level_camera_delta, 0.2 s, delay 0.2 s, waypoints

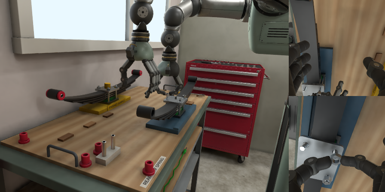R 106 224 868, 1 100 -1, -100 1 7, 13, tips 0 -17 129, 23 83 143, 0 13 130, -23 88 141. L -13 153 717, 0 100 -1, -91 1 41, 93, tips 0 56 145, 23 -54 147, 0 -54 147, -23 -54 147. Base. Camera 343, 1 26 97, 100 -5 0

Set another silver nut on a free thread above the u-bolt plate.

R502506501500501498487t500503499i500500500m500496498r500503498 L500500500500500500502t500500500i500500500m500500500r500500500 B500500500
